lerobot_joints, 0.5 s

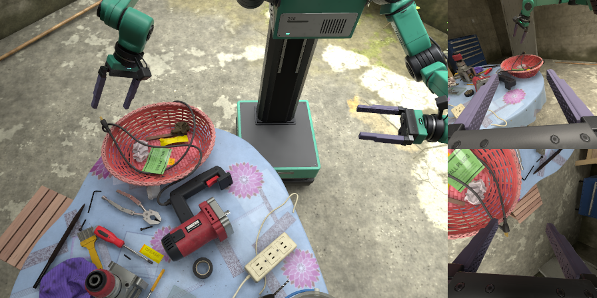R joints 61 112 -58 94 -101 67 -42, 380 -589 230, 35 -45 -82, 41 -71 57, 80. L joints 38 33 -14 87 126 -91 113, 471 66 261, -18 -98 -7, -98 19 -7, 80. Torso joints 677. Camera 950 -294 936, -51 1 -86, 2 100 0
{"right_j1.pos": 60.8, "right_j2.pos": 111.9, "right_j3.pos": -57.9, "right_j4.pos": 94.1, "right_j5.pos": -101.5, "right_j6.pos": 66.5, "right_j7.pos": -41.9, "right_grip.pos": 100, "left_j1.pos": 38.2, "left_j2.pos": 33.0, "left_j3.pos": -14.5, "left_j4.pos": 87.2, "left_j5.pos": 125.6, "left_j6.pos": -90.7, "left_j7.pos": 113.0, "left_grip.pos": 100, "t1.pos": 676.7}

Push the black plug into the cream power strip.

{"right_j1.pos": 60.9, "right_j2.pos": 111.9, "right_j3.pos": -58.5, "right_j4.pos": 94.2, "right_j5.pos": -101.7, "right_j6.pos": 66.0, "right_j7.pos": -41.6, "right_grip.pos": 100, "left_j1.pos": 37.9, "left_j2.pos": 32.8, "left_j3.pos": -14.4, "left_j4.pos": 87.0, "left_j5.pos": 125.4, "left_j6.pos": -90.8, "left_j7.pos": 112.6, "left_grip.pos": 100, "t1.pos": 623.5}
